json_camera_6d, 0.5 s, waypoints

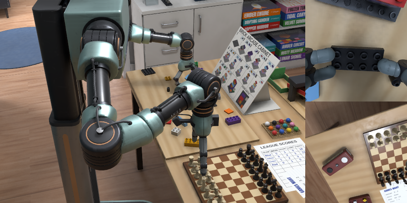R 142 152 1203, 3 84 54, 0 -54 84, 126, tips 0 -75 146, 12 74 147, -12 74 147. L 170 -89 2070, 4 84 54, -86 31 -41, 48, tips 0 34 132, 12 -31 131, -12 -32 131. Base. Camera 1107, -3 -84 -54
{"right": {"position": [0.142, 0.152, 1.203], "rotation": [-0.999, 0.029, 0.015, -0.003, -0.540, 0.841], "gripper": 0.126, "thumb": [0.000, -0.075, 0.146], "index": [0.012, 0.074, 0.147], "middle": [-0.012, 0.074, 0.147]}, "left": {"position": [0.170, -0.089, 2.070], "rotation": [0.516, 0.446, -0.731, -0.856, 0.311, -0.414], "gripper": 0.048, "thumb": [0.000, 0.034, 0.132], "index": [0.012, -0.031, 0.131], "middle": [-0.012, -0.032, 0.131]}, "base": [0.000, 0.000, 0.000]}

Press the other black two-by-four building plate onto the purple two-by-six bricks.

{"right": {"position": [0.142, 0.152, 1.203], "rotation": [-0.999, 0.029, 0.015, -0.003, -0.541, 0.841], "gripper": 0.126, "thumb": [0.000, -0.075, 0.146], "index": [0.012, 0.074, 0.147], "middle": [-0.012, 0.074, 0.147]}, "left": {"position": [0.207, -0.099, 2.021], "rotation": [0.944, 0.149, -0.294, -0.328, 0.522, -0.787], "gripper": 0.033, "thumb": [0.000, 0.031, 0.131], "index": [0.012, -0.029, 0.130], "middle": [-0.012, -0.029, 0.130]}, "base": [0.000, 0.000, 0.000]}
